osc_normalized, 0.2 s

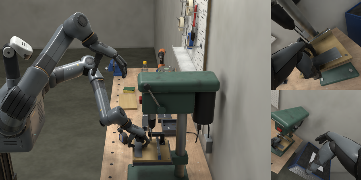R 475 -144 742, 0 0 -100, 100 0 0, 96, tips 17 -13 122, 29 106 124, 6 107 125, -18 107 121. L 591 128 218, 0 0 -100, -99 -17 0, 20, tips 17 -21 108, 26 -70 110, 6 -45 64, -14 -43 57. Camera 574 -1389 1221, 0 91 -41, 100 -1 -1

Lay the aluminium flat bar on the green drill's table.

[0.000, -0.001, 0.000, 0.000, 0.000, 0.000, -1.00, 0.000, 0.000, 0.000, 0.000, 0.000, 0.000, 0.000, 0.000, 0.000, 0.000, 0.000, 0.000, 0.010, -0.003, -0.040, 0.000, 0.000, 0.000, 0.89, -0.003, 0.030, 0.010, 0.006, -0.025, 0.012, 0.000, 0.000, 0.000, 0.000, 0.000, 0.000]
